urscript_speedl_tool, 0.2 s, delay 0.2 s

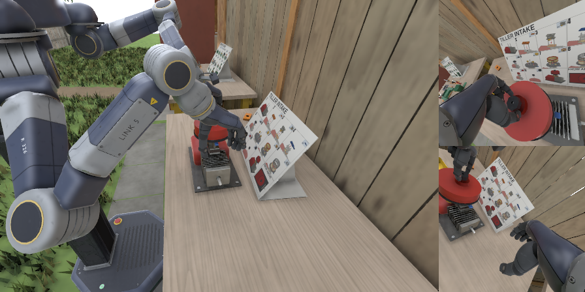R 2 281 407, 0 100 0, 80 0 60, 68, tips 15 5 124, 21 88 125, 4 88 125, -13 89 121, -28 91 109. L -21 326 708, 0 100 0, -65 0 -76, 24, tips 14 -20 124, 14 -74 126, 7 -45 63, -10 -42 56, -22 -42 51. Base. Camera 606, 1 56 83, 100 -1 0

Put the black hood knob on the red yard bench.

speedl(in_tool([0.000, 0.000, 0.000, 0.00, 0.00, 0.00]), a=5) # right
rq_move(75) # right
set_thumb([0.000, 0.000, 0.000]) # right
set_index([0.000, 0.000, 0.000]) # right
set_middle([0.000, 0.000, 0.000]) # right
set_ring([0.000, 0.000, 0.000]) # right
set_little([0.000, 0.000, 0.000]) # right
speedl(in_tool([-0.002, 0.000, -0.004, -0.03, 0.01, 1.85]), a=5) # left
rq_move(186) # left
set_thumb([0.000, 0.000, 0.000]) # left
set_index([0.000, 0.000, 0.000]) # left
set_middle([0.000, 0.000, 0.019]) # left
set_ring([0.000, 0.000, 0.000]) # left
set_little([-0.001, 0.005, 0.011]) # left
set_base([0.000, 0.000, 0.00])
